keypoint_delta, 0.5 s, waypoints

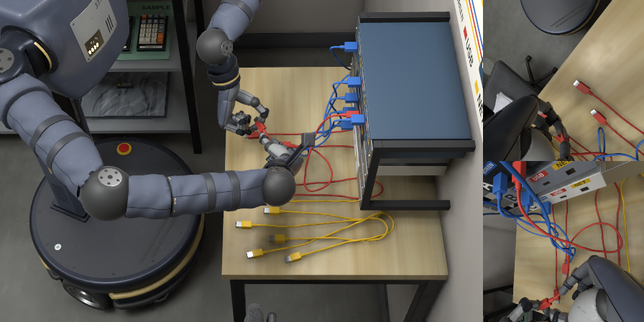R 26 1281 894, -44 27 86, 67 73 12, 12, tips 15 28 124, 15 65 125, 7 44 74, -10 40 66, -21 39 59. L 9 1298 940, 78 52 -34, 59 -80 13, 5, tips 18 -32 107, 18 -59 108, 7 -45 63, -10 -43 56, -22 -42 51. Camera 1394, -2 84 55, 100 3 0

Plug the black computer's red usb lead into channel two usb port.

R484484500523526505517520495t500501500i500500500m500500500r501500500l501500500 L504503515486496469491489470t500495497i501507496m500500500r500500500l501501500
